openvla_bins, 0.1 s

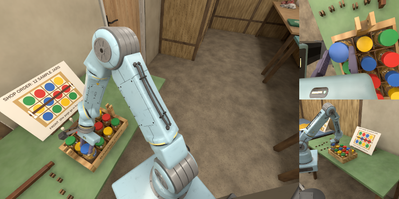R -315 216 626, -30 91 30, -84 -40 36, 47. Base. Camera 751, 0 -67 -75

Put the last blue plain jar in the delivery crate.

128 133 134 128 128 128 131 128 128 128
